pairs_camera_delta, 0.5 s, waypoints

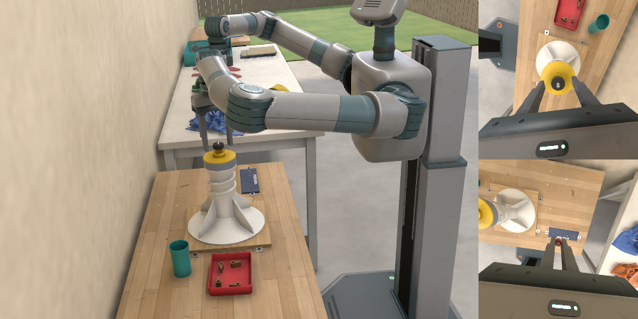R -57 -217 1743, 8 91 40, -5 -40 91, 15. L -66 -47 1509, 8 91 41, -91 23 -35, 71. Base. Camera 869, -8 -91 -41

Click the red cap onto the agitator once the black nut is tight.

R: position x=+0 y=+0 z=+0 rotation rx=+0.0 ry=+0.0 rz=+0.1 grip=-15 | L: position x=-1 y=-16 z=-7 rotation rx=+0.0 ry=+0.4 rz=+0.2 grip=+11 | base forward=+0 left=+0 turn_left=+0.0
